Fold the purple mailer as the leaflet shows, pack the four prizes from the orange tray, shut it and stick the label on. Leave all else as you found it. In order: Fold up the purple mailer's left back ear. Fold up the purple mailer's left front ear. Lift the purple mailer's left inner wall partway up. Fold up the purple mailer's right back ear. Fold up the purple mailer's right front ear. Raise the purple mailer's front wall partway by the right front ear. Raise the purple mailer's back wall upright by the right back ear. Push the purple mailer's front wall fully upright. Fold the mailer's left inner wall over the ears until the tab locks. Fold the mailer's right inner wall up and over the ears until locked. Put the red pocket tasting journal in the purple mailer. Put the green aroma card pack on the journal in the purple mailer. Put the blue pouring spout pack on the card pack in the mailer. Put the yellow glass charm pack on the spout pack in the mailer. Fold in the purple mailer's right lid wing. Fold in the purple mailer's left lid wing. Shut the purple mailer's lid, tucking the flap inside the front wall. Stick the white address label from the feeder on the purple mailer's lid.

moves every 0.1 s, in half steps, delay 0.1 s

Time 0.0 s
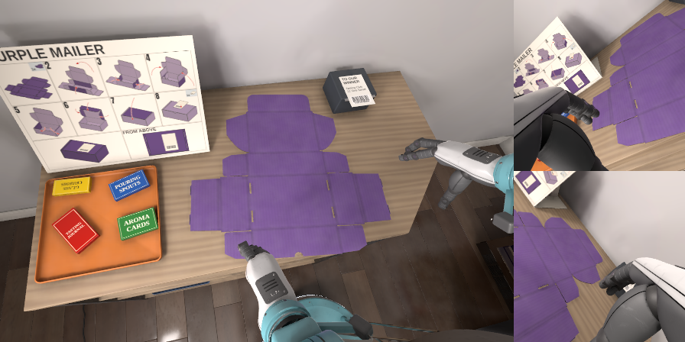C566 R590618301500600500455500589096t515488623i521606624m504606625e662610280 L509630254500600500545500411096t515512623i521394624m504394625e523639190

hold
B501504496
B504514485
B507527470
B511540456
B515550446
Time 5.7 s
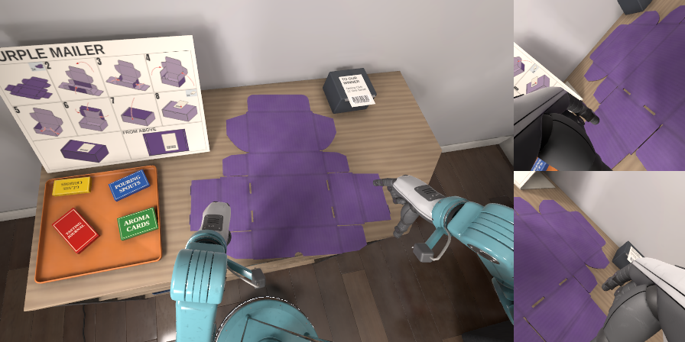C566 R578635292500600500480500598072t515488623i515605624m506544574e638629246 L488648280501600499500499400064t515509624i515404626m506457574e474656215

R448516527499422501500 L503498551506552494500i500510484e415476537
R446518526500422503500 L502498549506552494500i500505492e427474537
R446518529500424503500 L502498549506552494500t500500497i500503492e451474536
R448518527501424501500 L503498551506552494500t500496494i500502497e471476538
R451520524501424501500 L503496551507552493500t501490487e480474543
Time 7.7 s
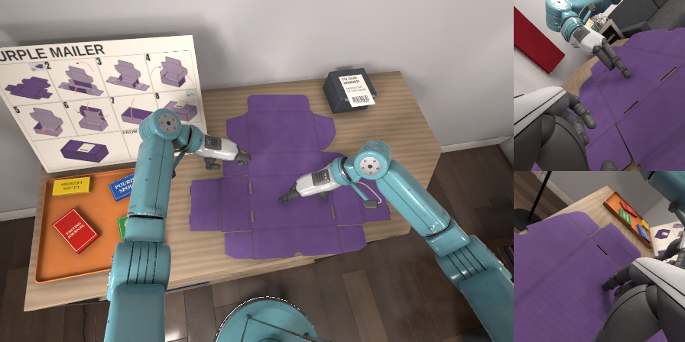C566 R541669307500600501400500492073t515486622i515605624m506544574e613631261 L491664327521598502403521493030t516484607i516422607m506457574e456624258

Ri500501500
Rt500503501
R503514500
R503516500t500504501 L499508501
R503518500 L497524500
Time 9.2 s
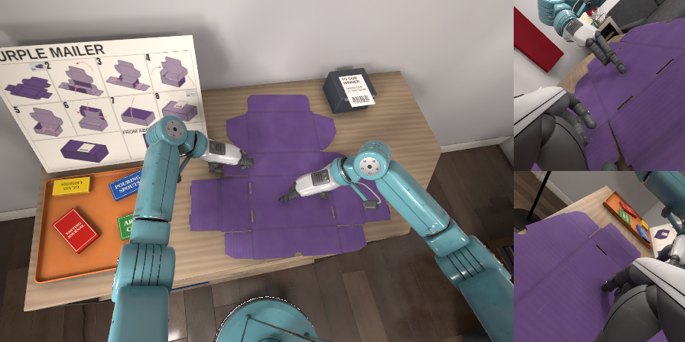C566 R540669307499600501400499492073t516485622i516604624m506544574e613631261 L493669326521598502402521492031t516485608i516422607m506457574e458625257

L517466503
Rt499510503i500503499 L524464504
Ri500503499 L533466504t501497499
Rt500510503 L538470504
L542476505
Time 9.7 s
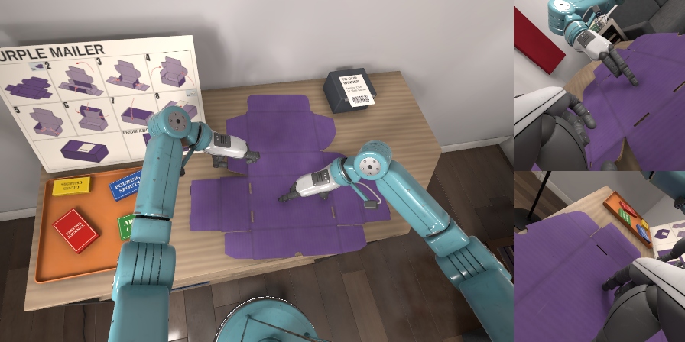C566 R541669307499600501400499492073t515486622i515605624m506544574e613631261 L497660327520598502402521492030t516485607i516422607m506457574e458624258

Rt500510503 L547484504499502499500t500498499
Rt500510503 L550492504
L548498505
Rt500510503 L545502505t500502500
L540508505
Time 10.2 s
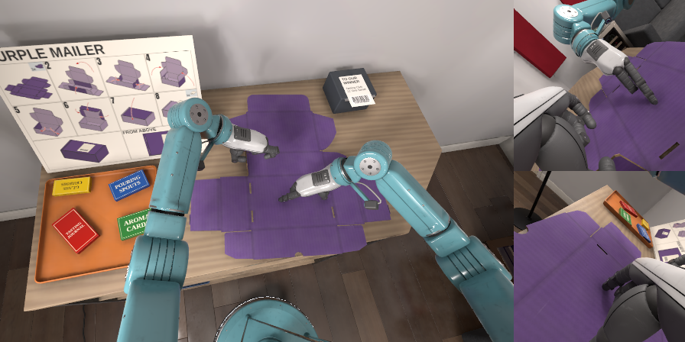C566 R541669307500600501400500492073t515487623i515606624m506544574e613631261 L509654327521598502402521493027t516481606i516422607m506457574e464623260

L534514505t500503501
Rt500510503 L530524504
L527534504t500503501
L527540504t500503501
R499524499497500500500t500511503 L528538505t500502500
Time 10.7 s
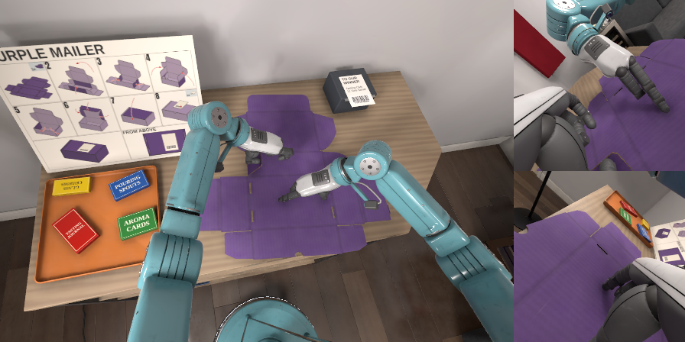C566 R541669307500600501400500492073t515487623i515606624m506544574e613631261 L518658328521598502402521493029t516484607i516422607m506457574e469623261

L524540504
Ri500501499 L518538504
Rt499511503 L511534503
L509526503
hold
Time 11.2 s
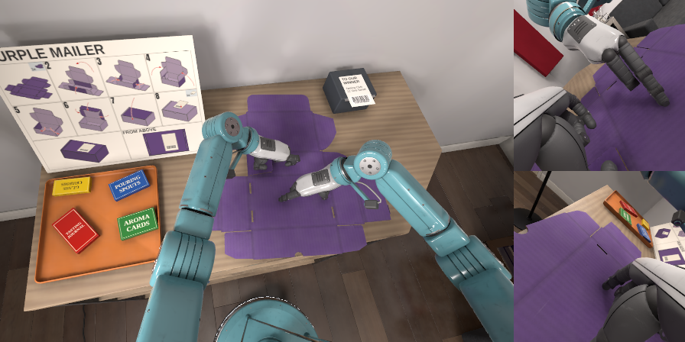C566 R541669307500600501400500492073t515487623i516607623m506544574e612631261 L523666328521598501402521493031t516485607i516422607m506457574e474622261

L501506504t500500499
Ri500498500 L500504503
Rt499512503i500496501 Lt500499499
Ri500494502
Ri500492503
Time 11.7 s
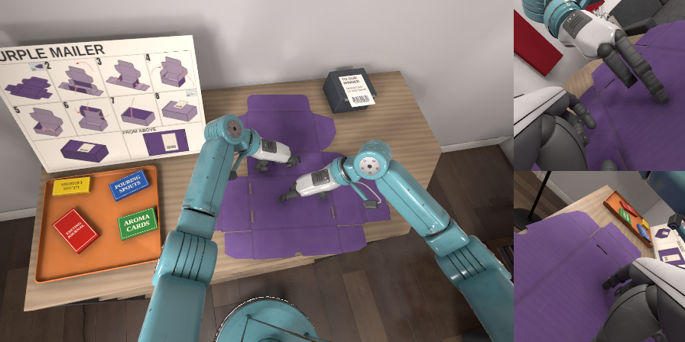C566 R541669307500600500400500492073t515487623i516607622m506544574e612631261 L524669328521598502402521493030t516484607i516422607m506457574e475622261

Ri500490503
Ri500488503
Rt499514504i500487504 Lt500501500
Ri500485504
hold
Rt499515504 L496488501e486500500
R503526500t500516504 L490456499e470502499
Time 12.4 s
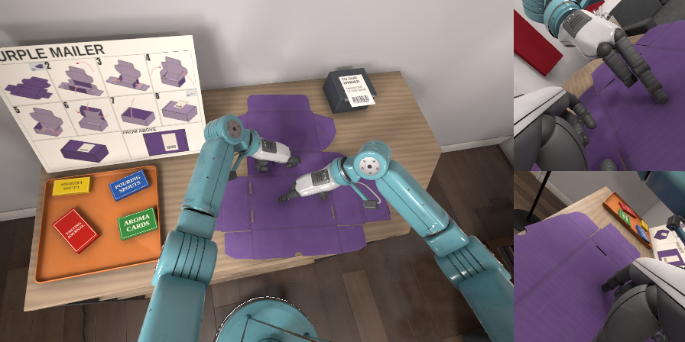C566 R540669307499600500400499492073t515486622i515604624m506544574e612631261 L524669328521598502402521493029t516484607i516422607m506457574e475622261

L483426494
Rt500517504 L479416490
L470426482
Rt500518504 L452452461
L433478440e418536458
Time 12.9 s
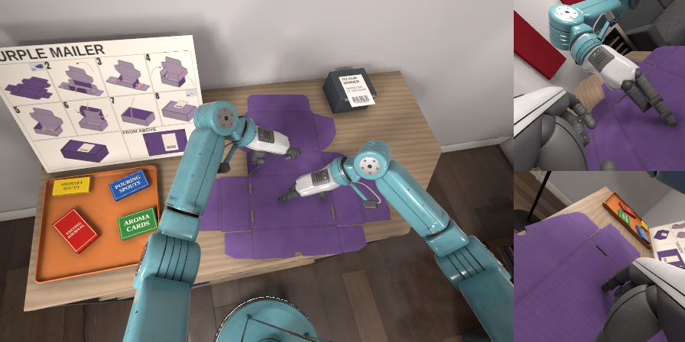C566 R540669307499600500400499492073t515485622i515604624m506544574e612631261 L520653326521598502402521493030t516484607i516422607m506457574e466623260

Rt499519505 L422494426
L423504418
L432516416
Rt499519505 L444530414
Ri501486503 L461546411
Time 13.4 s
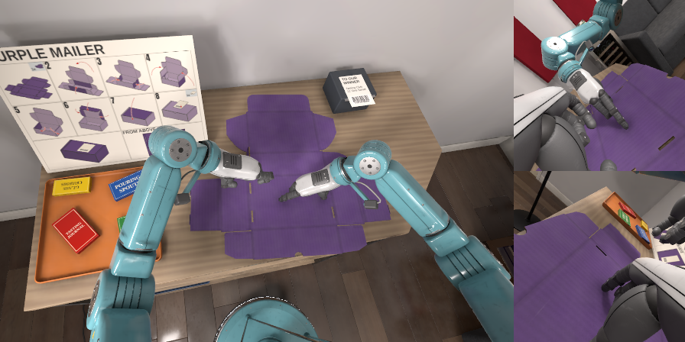C566 R540669307499600500400499492072t515487623i515604624m506544574e612631261 L501649306521598502402521493030t516484607i516422607m506457574e446634245

L475560408
Rt500519505 L484568408
L487558422
L493532459
Rt499519504 L497510492
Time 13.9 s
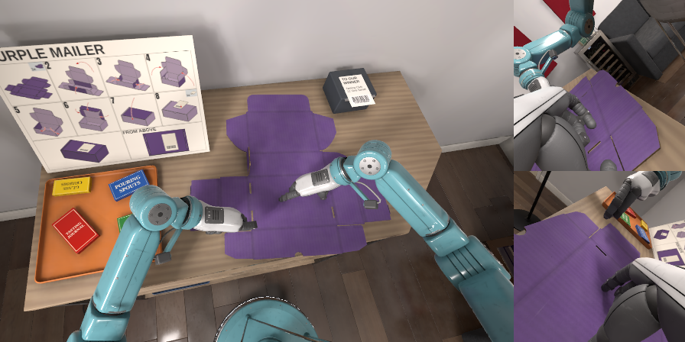C566 R540669307499600500400499492071t515487623i515603624m506544574e612631261 L494663282521598502402521493030t516484607i516422607m506457574e436644221

L500502503
hold
hold
Ri500486503
L500502506
L499504507
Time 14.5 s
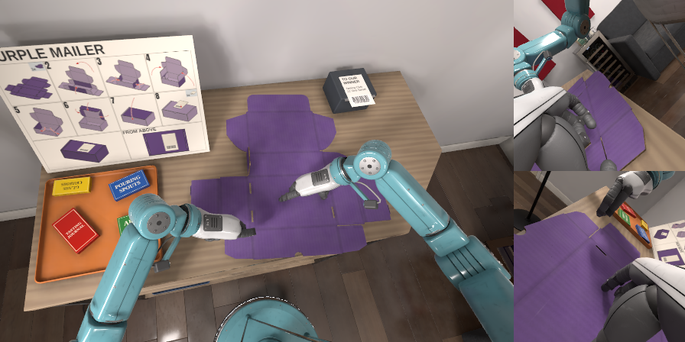C566 R540669307499600500400499493071t515488623i516604624m506544574e612631261 L494664280521598502402521493030t516484607i516422607m506457574e435644219

L500504506
Rt500519504
hold
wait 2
L500520503
Rt500518504 L500538503
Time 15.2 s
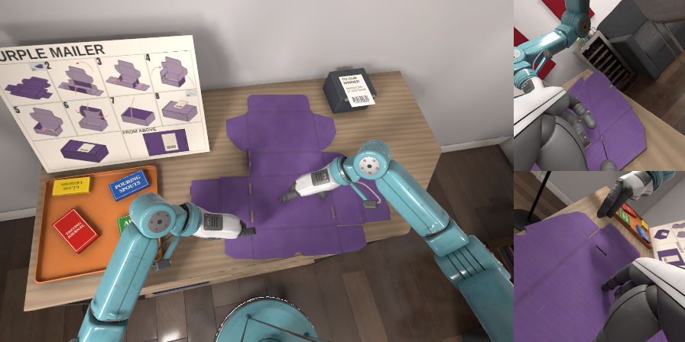C566 R540669307499600500400499492071t515488623i515603624m506544574e612631261 L494664280521598502402521493030t516484607i516422607m506457574e435644219

L499540501
L500530503
L510516504
L518506504
L517500503
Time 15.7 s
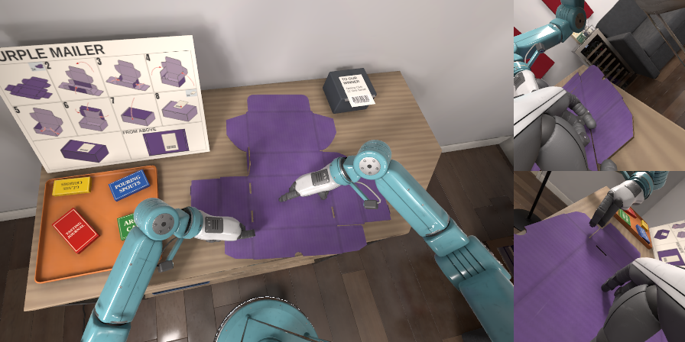C566 R540669307499600501400499492070t515488623i515603624m506544574e612631261 L495671281521598502402521493030t516484607i516422607m506457574e437645218

L509492503
L506484503t500499500
L506476503
L511470503
L517466503t500498499
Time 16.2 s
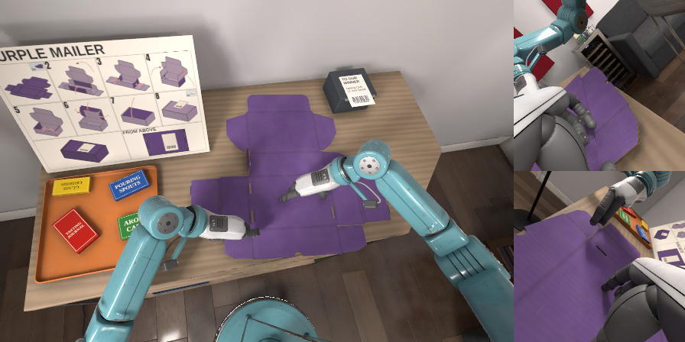C566 R540669307499600500400499492070t515488623i515603624m506544574e612631261 L497668281521598502402521493031t516485608i516422607m506457574e437645219

L524464504
L530464504t500497499
Rt500517504 L538468504t500497499
L544476504t499497499e528506522
L548484505
